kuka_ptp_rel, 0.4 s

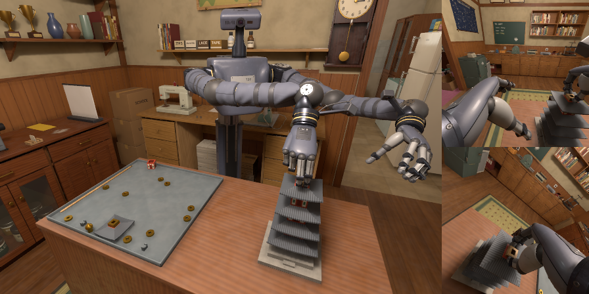R joints 89 -1 -81 41 46 -86 78, 742 -62 261, 2 0 -100, 80 -60 2, 20, tips 15 28 124, 23 63 126, 7 63 125, -10 42 56, -22 42 51. L joints 74 17 -33 32 91 -58 -16, 787 145 293, 3 -70 -71, -93 24 -28, 96, tips 15 12 123, 21 -106 124, 4 -106 125, -13 -107 122, -28 -104 102. Torso joints 710. Base. Camera 1151 -387 580, -88 23 -42, 26 97 -1

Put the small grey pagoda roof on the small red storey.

R: PTP_REL {A1 -0.73, A2 -0.12, A3 -0.11, A4 -0.29, A5 -0.41, A6 0.65, A7 0.24}
R: GRIP(4.8)
